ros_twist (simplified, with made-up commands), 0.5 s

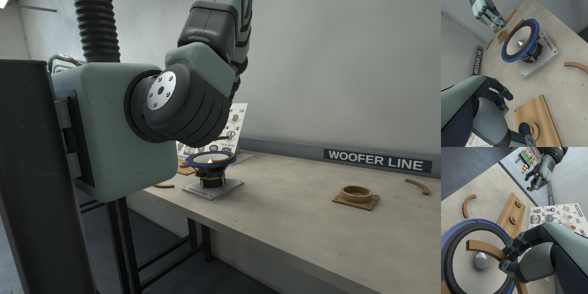R 410 84 187, 1 1 -100, 24 97 1, 6, tips 13 29 104, 20 47 105, 6 47 105, -8 36 47. L 412 379 171, 1 0 -100, -34 94 0, 27, tips 13 -12 91, 13 -66 92, 5 -37 62, -9 -34 55. Base. Camera -172 -507 351, 70 67 -23, 68 -73 -7

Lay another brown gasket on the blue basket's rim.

right_twist: {linear: {x: 0.003, y: 0.166, z: -0.059}, angular: {x: 0.00, y: 0.00, z: 0.42}}
right_gripper: {position: 0.000}
right_thumb: {thumb_x: 0.000, thumb_y: 0.000, thumb_z: 0.000}
right_index: {index_x: 0.000, index_y: 0.000, index_z: 0.000}
right_middle: {middle_x: 0.000, middle_y: 0.000, middle_z: 0.000}
right_ring: {ring_x: 0.000, ring_y: 0.000, ring_z: 0.000}
left_twist: {linear: {x: 0.000, y: 0.001, z: 0.000}, angular: {x: 0.00, y: 0.00, z: 0.00}}
left_gripper: {position: 0.027}
left_thumb: {thumb_x: 0.000, thumb_y: 0.000, thumb_z: 0.000}
left_index: {index_x: 0.000, index_y: 0.000, index_z: 0.000}
left_middle: {middle_x: 0.000, middle_y: 0.000, middle_z: 0.000}
left_ring: {ring_x: 0.000, ring_y: 0.000, ring_z: 0.000}
cmd_vel: {linear: {x: 0.000, y: 0.000}, angular: {z: 0.000}}
